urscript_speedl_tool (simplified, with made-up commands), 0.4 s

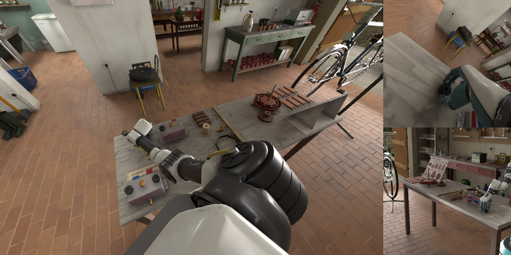R -303 707 543, 1 100 1, -40 0 92, 28, tips 15 25 124, 24 68 125, 6 68 125, -10 40 64, -21 39 57. Base. Head -50 49. Camera 729, 0 75 66, 100 0 0

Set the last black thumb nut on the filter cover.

speedl(in_tool([-0.021, 0.010, -0.124, -0.32, 0.00, -0.32]), a=5)
rq_move(221)
set_thumb([0.000, 0.007, -0.001])
set_index([0.000, -0.007, -0.001])
set_middle([0.000, -0.006, -0.003])
set_ring([0.000, 0.000, -0.012])
set_little([0.000, 0.000, -0.006])
set_base([0.000, 0.000, 0.000])
set_head([0.00, 0.00])
